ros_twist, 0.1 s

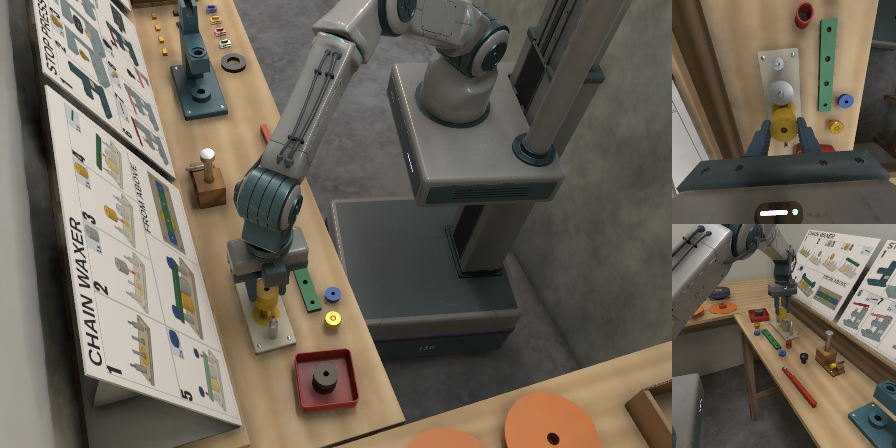R 493 471 88, 0 1 -100, -98 -19 0, 36. Camera 552 1019 996, -16 -58 -79, -99 13 10

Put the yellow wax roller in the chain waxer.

twist: {linear: {x: 0.000, y: 0.000, z: 0.000}, angular: {x: 0.00, y: 0.00, z: 0.00}}
gripper: {position: 0.000}
